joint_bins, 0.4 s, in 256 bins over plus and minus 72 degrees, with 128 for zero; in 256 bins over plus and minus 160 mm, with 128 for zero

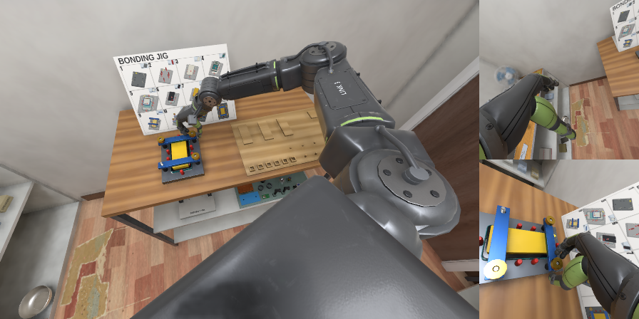R joints 88 44 -108 89 78 -34 17, 564 -170 72, 0 0 -100, 81 58 -1, 40, tips 15 19 124, 23 75 126, 6 74 125, -10 41 66, -21 39 60. L joints 125 71 -73 101 92 -105 31, 402 371 476, 0 0 -100, -100 0 0, 96, tips 15 12 123, 21 -106 124, 4 -106 125, -13 -107 122, -28 -104 102. Torso joints 426. Base. Head -37 56. Camera 80 -41 583, 45 -33 -83, -60 -80 0

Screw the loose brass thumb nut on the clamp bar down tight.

128 128 128 128 128 128 128 19 128 138 128 128 117 128 128 117 128 128 128 128 128 128 128 128 128 128 128 128 128 128 255 128 128 128 128 128 128 128 128 128 128 128 128 128 128 128 128 128 128 128 128 128
